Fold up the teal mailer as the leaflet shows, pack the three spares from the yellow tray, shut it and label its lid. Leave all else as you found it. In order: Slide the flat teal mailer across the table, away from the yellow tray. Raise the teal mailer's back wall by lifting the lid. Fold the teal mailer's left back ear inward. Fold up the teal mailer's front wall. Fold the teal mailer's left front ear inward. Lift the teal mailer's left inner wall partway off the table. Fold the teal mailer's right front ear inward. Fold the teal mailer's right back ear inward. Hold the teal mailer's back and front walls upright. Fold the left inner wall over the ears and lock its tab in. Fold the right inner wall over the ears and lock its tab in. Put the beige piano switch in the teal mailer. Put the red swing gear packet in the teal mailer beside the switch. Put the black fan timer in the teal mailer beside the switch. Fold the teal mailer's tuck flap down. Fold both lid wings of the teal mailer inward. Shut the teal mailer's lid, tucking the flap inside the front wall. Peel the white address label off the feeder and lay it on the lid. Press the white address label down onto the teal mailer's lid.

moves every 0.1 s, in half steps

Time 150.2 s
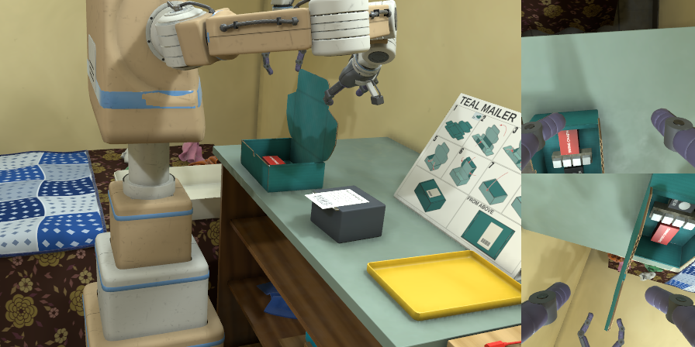C520 R554566576489563577409526466061t500461646i500538647e531517473 L520566666509600503594490533070t500544646i500457647e462487680

hold
R496498499
hold
R496498501
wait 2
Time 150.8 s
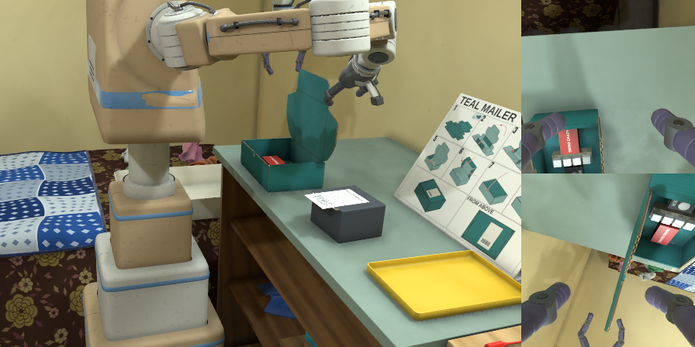C520 R554566576489563577409526466061t500461646i500538647e531518473 L520566666509600503594490533070t500544646i500457647e462488680

hold
B496501500
B484504499
L494496499 B469508498
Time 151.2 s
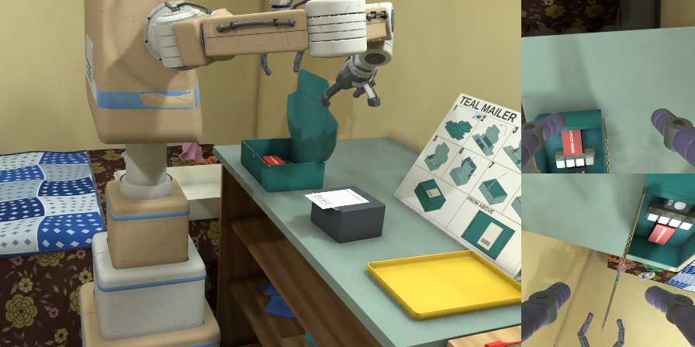C520 R550567576489563577409525467061t500461646i500538647e528518473 L517567665509600503594491533070t500544646i500457647e459487680

B457510497
B452511496
B455511497
B466509498
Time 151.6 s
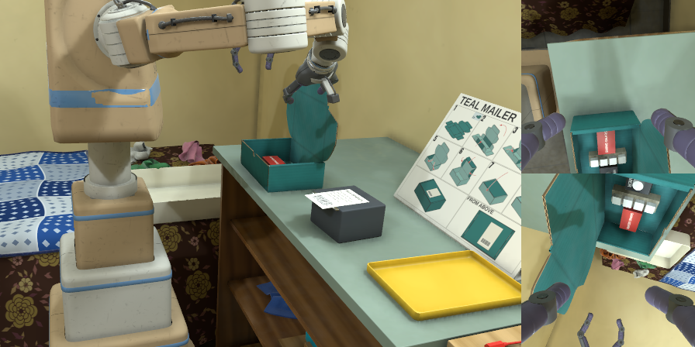C520 R528566572490563577409526467061t500461646i500538647e508518469 L496565662510599503594490532070t500544646i500457647e441487677

B480505498
hold
hold
R500498498502500500500
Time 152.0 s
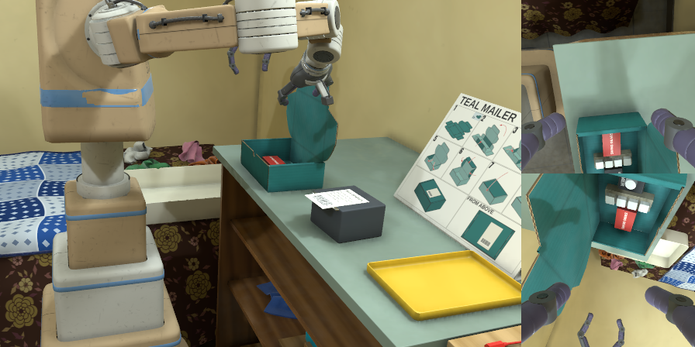C520 R528567572490563577409525468061t500461646i500538647e503518469 L496567662509600502594491532070t500544646i500457647e437488676

hold
hold
hold
hold
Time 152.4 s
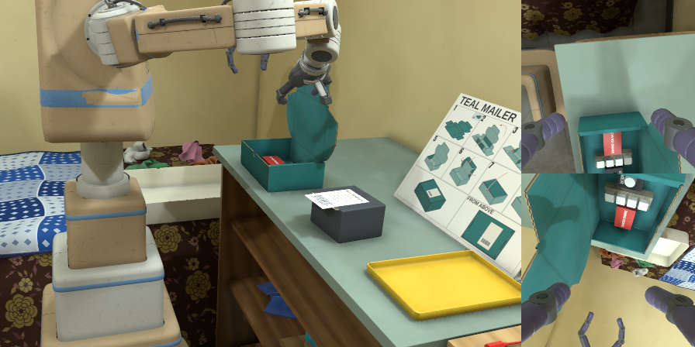C520 R526566572490562578409526468061t500461646i500538647e502518468 L494566661510600503594490532070t500544646i500457647e436487677

hold
hold
R501492504t500501500i500499500 L503498496498500498500t500499500i500501500
R530468520t500512500i500488500 L538500485486498486500t500488500i500512500
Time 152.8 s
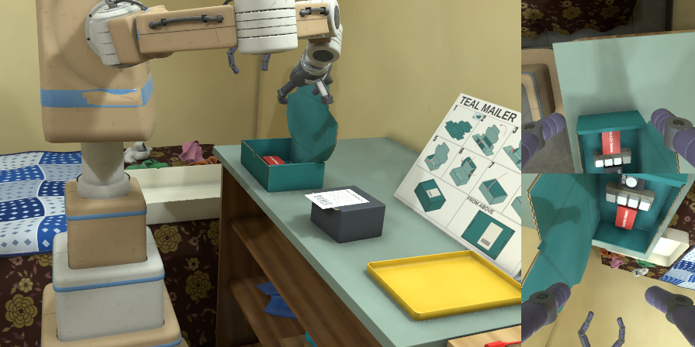C520 R528565572490562578409526468060t500462646i500538647e503518469 L496566660511599501594489532069t500543646i500457647e436488677

R559444540 L581504470473496476500
R577440559t500502500i500497500 L601506465467496472500t500488500i500512500
R573452560t500506499i500491498 L597504466468496470500t500498500i500503500
R541472538500500498500t500503499i500496499 L557500477479496479500t500492499i500511498
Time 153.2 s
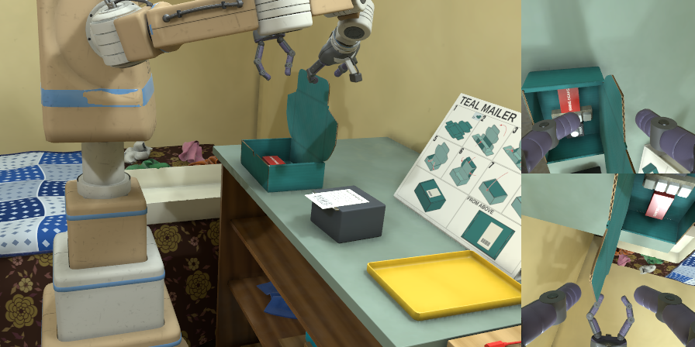C520 R543555583489562578409526467039t500472646i500527646e508512485 L517568653529594480590480538045t500531646i500469647e441496679

R510486513t500508499i500490498 L517496490t500498499i500503499
R496494497t500499501i500501501 Lt500491498i500511497
Rt500499501i500502501 L496496497t500501501i500499501
Lt500496499i500506499
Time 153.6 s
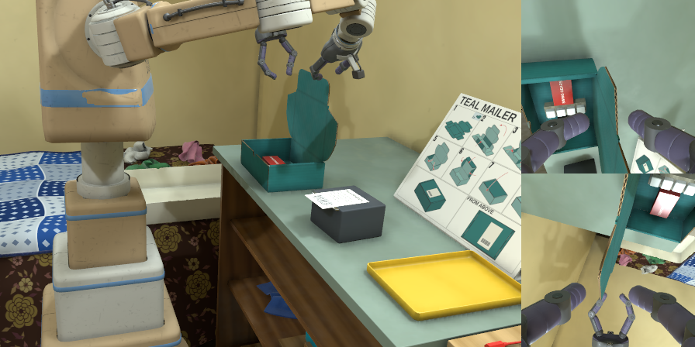C520 R544554584490562578409526468035t500473646i500525647e508511488 L518567652531593479590479539033t500525646i500476645e441497680

Lt500502501i500497502
R498500502 L498500502
hold
hold
hold
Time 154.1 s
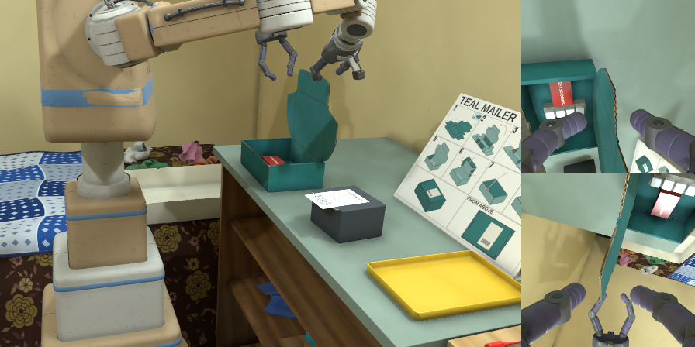C520 R544554584490562578409526468036t500473646i500526647e508511488 L518568653531593479590479539035t500526646i500474647e441497680

R496508514 L498498500
R492520529
R491524535
R492524533
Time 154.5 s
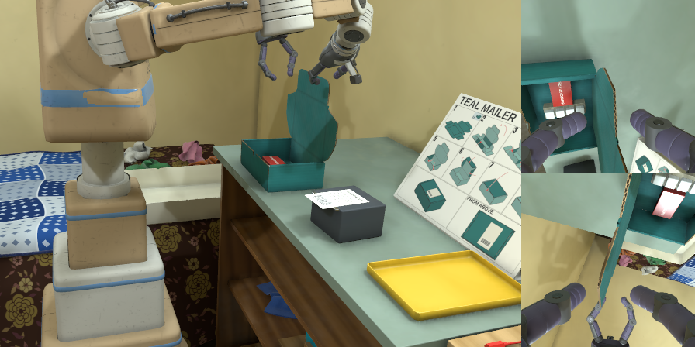C520 R543558589490562578409526467036t500473646i500526647e510513491 L518568653531593479590479539035t500526646i500474647e441498680

R492522531
R492520529 L496496499
R494512517
hold
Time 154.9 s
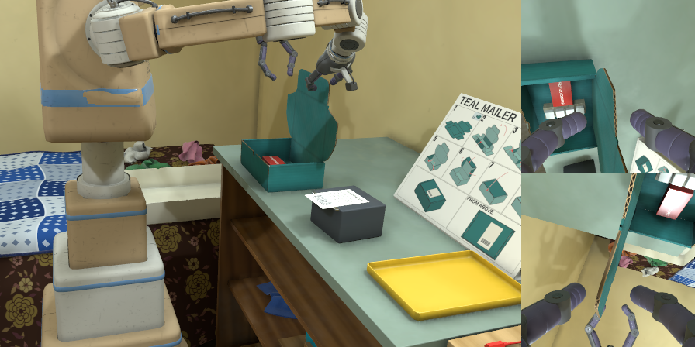C520 R543563595490562578409526467036t500473646i500526647e511516496 L518568653531593479590479539035t500526646i500474647e441497680

hold
R498498498
Rt500505500i500495500
hold
Rt500505500i500495500
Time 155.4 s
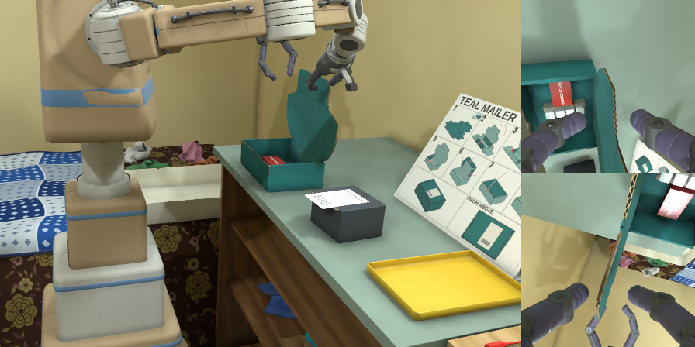C520 R543563595490562578409526468029t500477646i500523647e511516496 L518568653531593479590479539035t500526646i500474647e441497680

Rt500505500i500495500
Rt500505500i500495500
Rt500505500i500495500
Rt500505500i500495500
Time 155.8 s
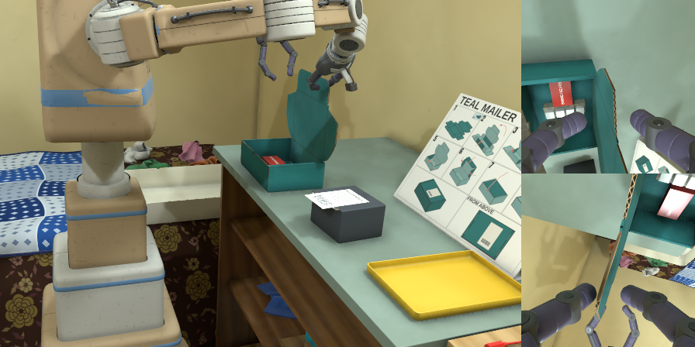C520 R543563595490562578409526468018t500483646i500517647e511516496 L518568653531593479590479539035t500526646i500474647e441497680

Rt500505500i500495500
Rt500505500i500495500
Rt500506500i500495500
Rt500506500i500495500
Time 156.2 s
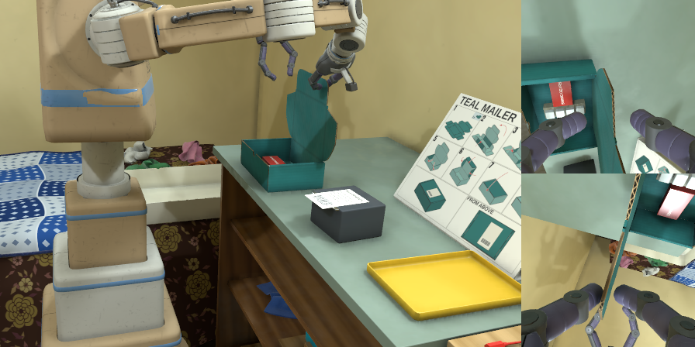C520 R543563595490562578409526468006t500489646i500512647e511516496 L518568653531593479590479539035t500526646i500474647e441497680

Rt500506500i500495500
R494498499501500496500i500494500
R486500496507500479500t500504498i500494498
R479502493515500462500t500509495i500486493
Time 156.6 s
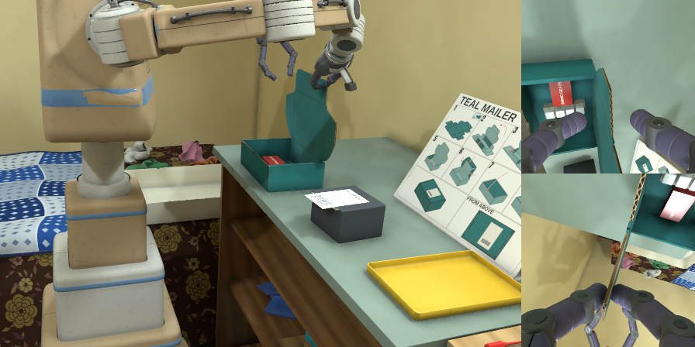C520 R542563595494561579411533468000t500492647i500509648e511516493 L518568653531593479590479539035t500526646i500474647e441497680

R475504491518500452500t500515491i500479488e492522440
R475506489518500452500t500516491e490524450
R475508491518500452500e490532452
R475514491519500450500e491542461
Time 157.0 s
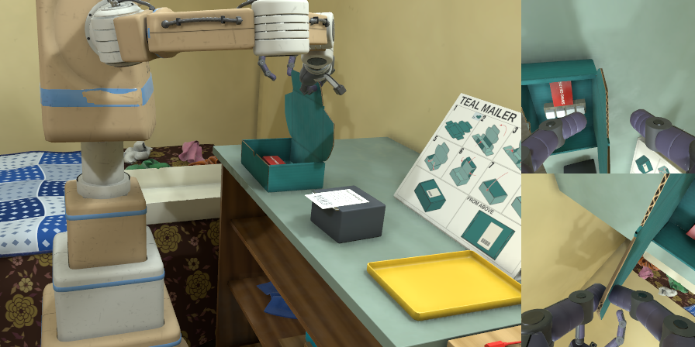C520 R537564593514548586429566475000t500492646i500507646e508521480 L518568653531593479590479539035t500526646i500474647e441497680

R475520491519500450500t500516492
R473528490517500450500
R477536491516500452500
R481544493516500452500i500483491
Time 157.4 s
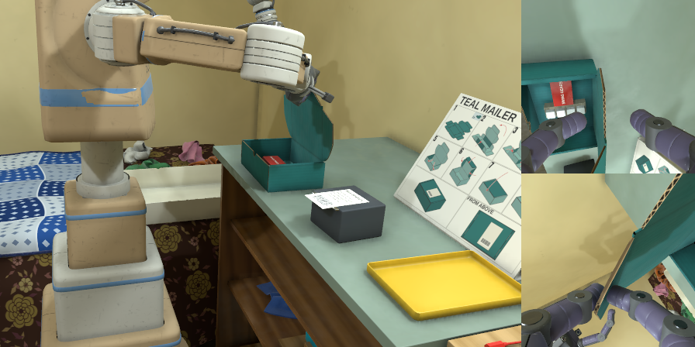C520 R532567592528528592458589485000t500491647i500505645e506533473 L518567653531593479590479539035t500526646i500474647e441497680

R487552494517500450500
R493556495517500450500
R502556498518502452500e490584527
R512556502518502452500
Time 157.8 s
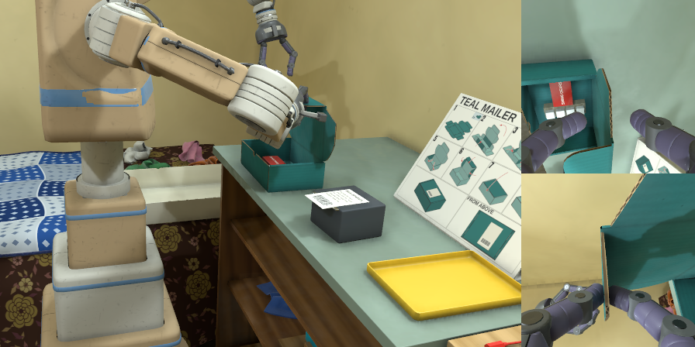C520 R531576591533508594488599496000t500491646i500505645e503550475 L518568653531593479590479539035t500526646i500474647e441498680

R523552507516502452500
R527548508516502454500
R518532504510500471500
hold
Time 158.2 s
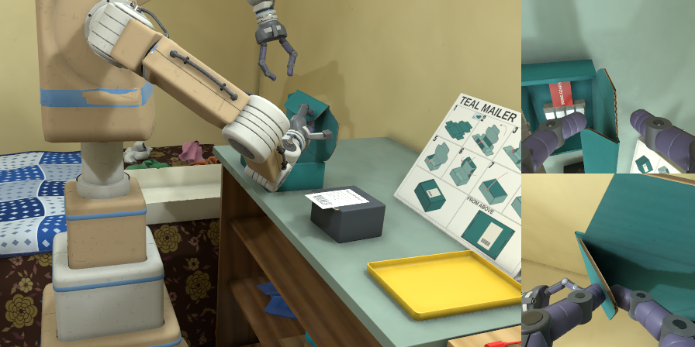C520 R536584593533485593521597508000t500491646i500506646e501564484 L518568653531593479590479539035t500526646i500474647e441498680

hold
R498508498
R498498498500500500500
hold
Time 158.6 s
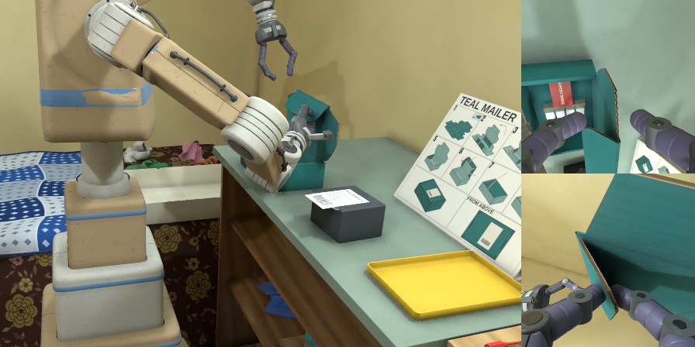C520 R536584593532483593524597509000t500491646i500506646e501564484 L518568653531593479590479539035t500526646i500474647e441498680

hold
hold
R498496498500500500500
hold
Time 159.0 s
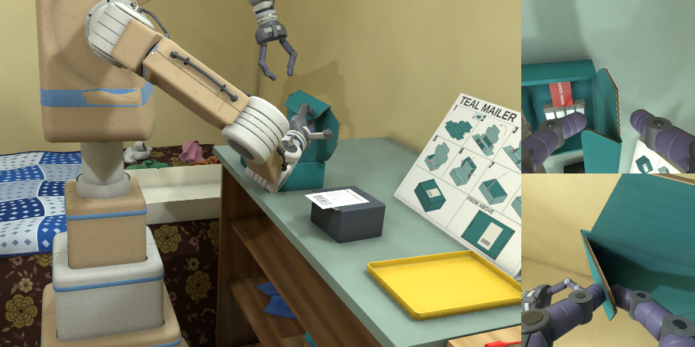C520 R536583593533482593524597510000t500491646i500506646e501564484 L518568653531593479590479539035t500526646i500474647e441498680

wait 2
Ri500484492
Rt500508496i500492496
Rt500499500i500501500
Rt500498500i500502500
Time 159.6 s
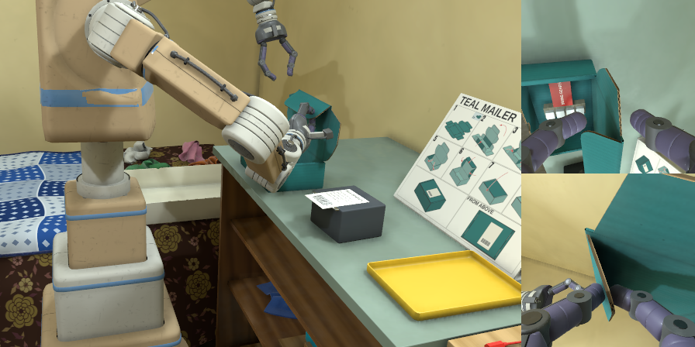C520 R536583593533482593524597510001t500489647i500507646e501564484 L518568653531593479590479539035t500526646i500474647e441498680

R498502500t500496500i500504500
Rt500490499i500512500
Rt500484498i500517500
Rt500485498
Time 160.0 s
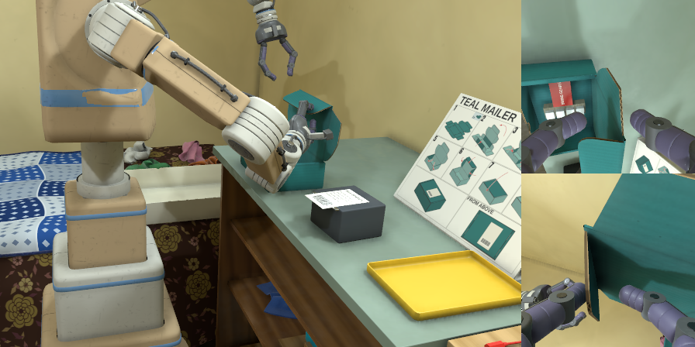C520 R536584593533483593524597510030t500473646i500520646e501564484 L518568653531593479590479539035t500526646i500474647e441498680

R498498500t500490498
Ri500504501
Rt500501499
Rt500504500
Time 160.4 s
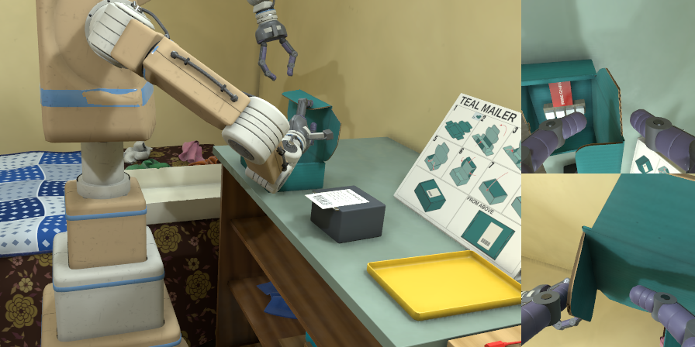C520 R536584593532483593524597510044t500466645i500526647e501564484 L518568653531593479590479539035t500526646i500474647e441497680

Rt500505500
Rt500507500
Rt500507500
Rt500507500
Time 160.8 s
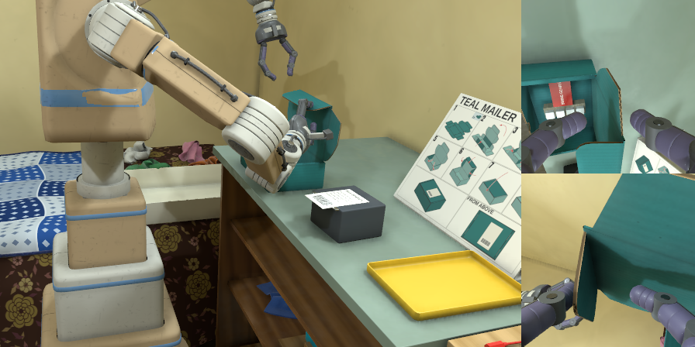C520 R536584593532483593524597510039t500470646i500526647e501564484 L518568653531593479590479539035t500526646i500474647e441497680

Rt500507500
R496502481498500502500
R494508455t500505500
R492506436
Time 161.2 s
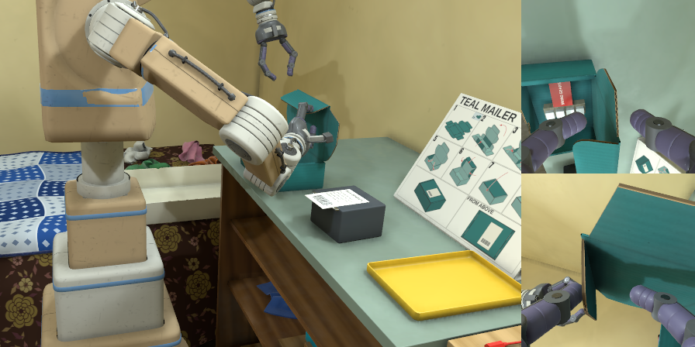C520 R536585587533484593523597509036t500473646i500526647e500563480 L518568653531593479590479539035t500526646i500474647e441498680

R491500432498500500500t500505499
R499488443490496515500
R511474461479488540500t500499500 L498500500
R519468476469486554500t500497501 L498504500
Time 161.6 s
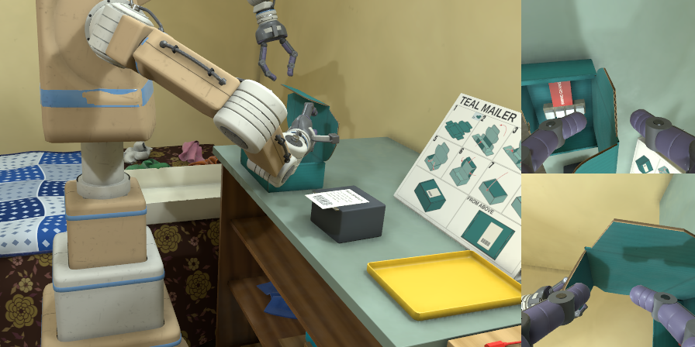C520 R537583576529500596504600499033t500476646i500526647e498554468 L518568653531593479590479539035t500526646i500474647e441498680

R520464483464490560500 L500504500
R520466486462496560500t500498500e510398483 L500502500
R517468490460502559500e517406508 L498502500
R515470494456508557500e519416523 L498504500
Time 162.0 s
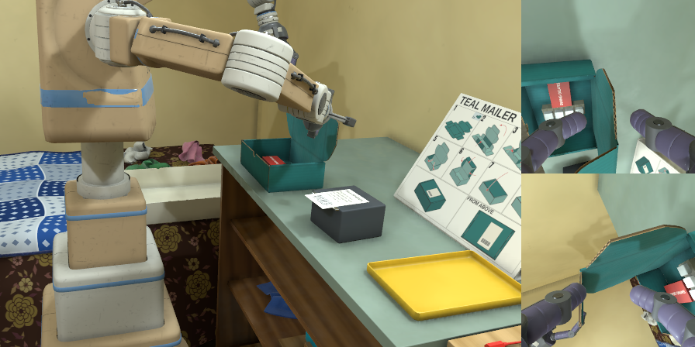C520 R541577574520536591462588473035t500474646i500526647e500533463 L519569652531593479590479539035t500526646i500474647e442498680

R515468496455514555500e523418543 L498502500500500502500
R512472498455522553500 L498502500
R510476499453528548500 L498504500
R508478501452532544500 L500502500
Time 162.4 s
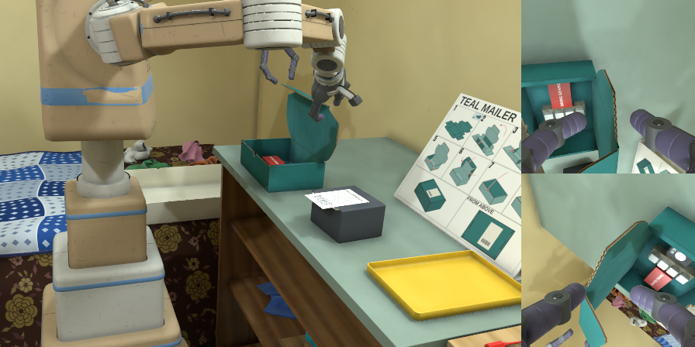C520 R544573572514569571428556459035t500474646i500526647e505517473 L519570652530593479590480539035t500526646i500474647e443498679

R508482503452534540500 L498502502
R511486508451540536500 L498502500
R513492512452544530500 L498502500
R509494511463534519500
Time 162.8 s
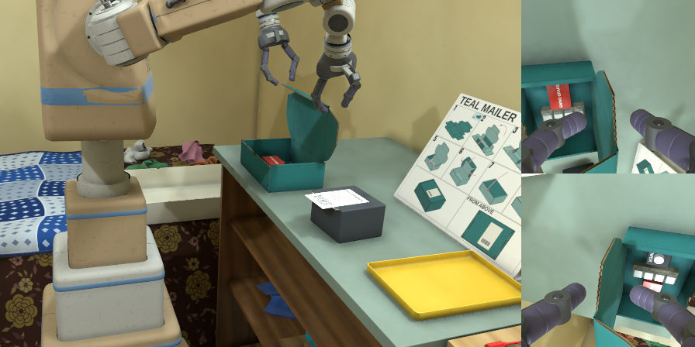C520 R548571573510591540407523471035t500474646i500526647e507503497 L519571652530593479590480539035t500526646i500474647e443499679

R501498506483516508500 L498498500
hold
R496500497
hold
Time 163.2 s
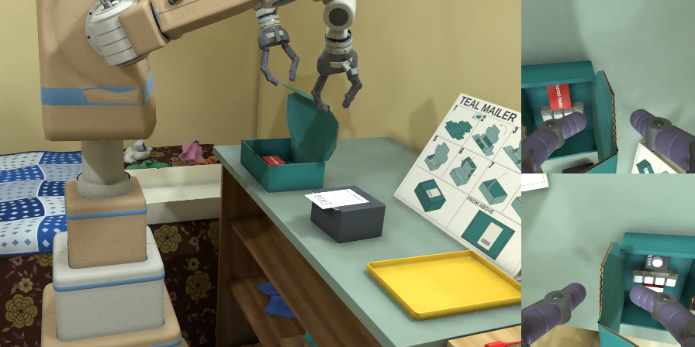C520 R548571573510593536405520474035t500474646i500526647e507501504 L519571652530593479590480539035t500526646i500474647e443499679

hold
L496498499
R494498499
L496496497
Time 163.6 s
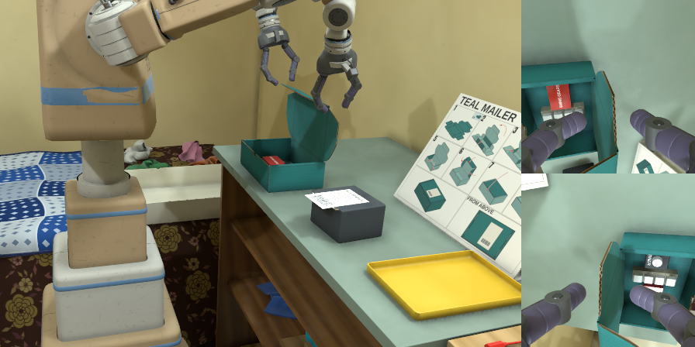C520 R547571573510593536406520474035t500474646i500526647e507501504 L519571652530593479590480539035t500526646i500474647e443499679

hold
hold
R498500500 L498500498
R499516506500498500500 L501516494
R500532512 L503532490500498500500
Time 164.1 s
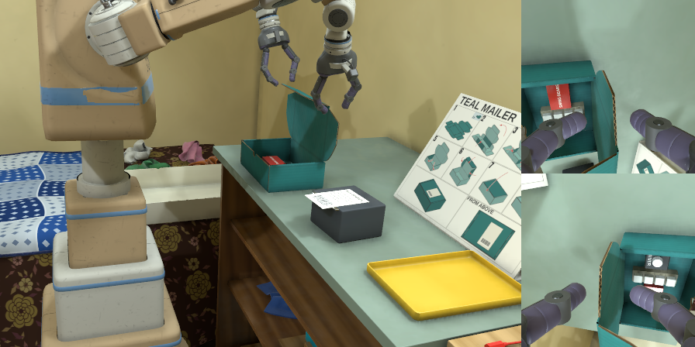C520 R548572574510593536406520473035t500474646i500526647e507502504 L520572652530593479590480539035t500526646i500474647e444500679

R502540516 L508540489
R502540514 L512540487
R502540514 L511540489
R500538512 L509538489
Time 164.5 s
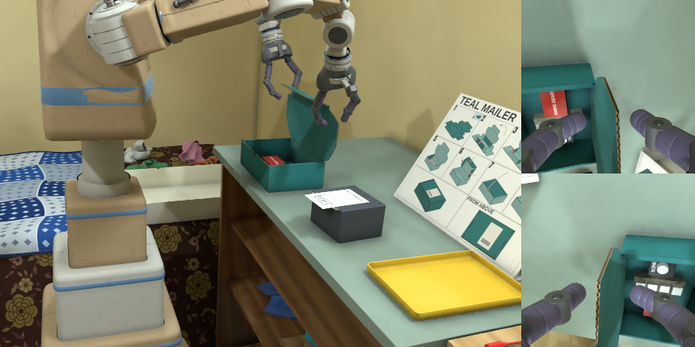C520 R549582578509593536406520473035t500474646i500526647e509507508 L522582649530593479590480540035t500526646i500474647e448505678

R499522508 L505522493
R498504502 L500504498
hold
hold
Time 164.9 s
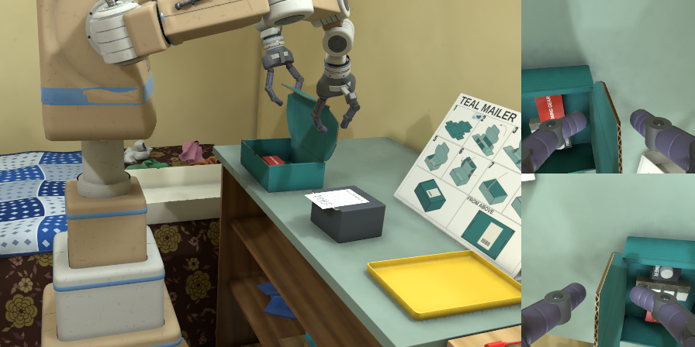C520 R549585579509593536406520473035t500474646i500526647e510509509 L524585649530593479590480540035t500526646i500474647e449507677

hold
hold
L496498497
R498496498
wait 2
R496498497
hold
Rt500505500i500494500 Lt500495500i500505500
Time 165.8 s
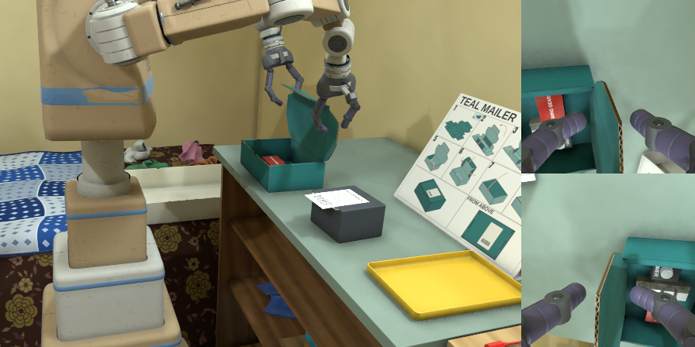C520 R549585578510593536406520473035t500474646i500526647e510509509 L523585649530593479589480540035t500526646i500474647e449507677

hold
Rt500505500i500494499 Lt500495500i500505500
Rt500505500i500494499 Lt500495500i500505500
Rt500505500i500494500 Lt500495500i500505500
